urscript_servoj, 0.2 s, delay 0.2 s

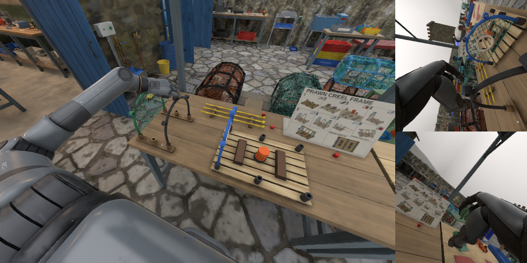R joints -27 27 44 139 48 -47 1, 421 -528 332, 65 -15 -74, 73 -15 67, 52, tips 16 0 124, 28 92 125, 6 44 75, -13 40 66. L joints -2 73 12 108 112 -46 -83, 590 381 293, 70 -5 -71, -21 94 -28, 31, tips 17 -14 123, 26 -79 125, 6 -44 75, -13 -40 67. Torso joints 703. Base. Camera 122 33 656, 61 28 -74, 42 -91 0
servoj([-0.4794, 0.4719, 0.7679, 2.4340, 0.8358, -0.8221, 0.0178]) # right
rq_move(118) # right
set_thumb([0.016, 0.000, 0.124]) # right
set_index([0.028, 0.092, 0.125]) # right
set_middle([0.006, 0.044, 0.075]) # right
set_ring([-0.013, 0.040, 0.066]) # right
servoj([-0.0278, 1.2818, 0.2051, 1.8903, 1.9604, -0.8090, -1.4418]) # left
rq_move(174) # left
set_thumb([0.017, -0.014, 0.123]) # left
set_index([0.026, -0.079, 0.125]) # left
set_middle([0.006, -0.044, 0.075]) # left
set_ring([-0.013, -0.040, 0.067]) # left
set_torso([0.703])
set_base([0.000, 0.000, 0.0000])

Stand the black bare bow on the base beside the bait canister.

servoj([-0.4776, 0.4727, 0.7658, 2.4321, 0.8337, -0.8223, 0.0183]) # right
set_thumb([0.017, 0.000, 0.124]) # right
servoj([0.0052, 1.2784, 0.1641, 1.8709, 1.9548, -0.8006, -1.4491]) # left
rq_move(184) # left
set_thumb([0.017, -0.018, 0.123]) # left
set_index([0.026, -0.075, 0.125]) # left
set_ring([-0.013, -0.040, 0.066]) # left
set_base([0.000, 0.000, 0.0003])
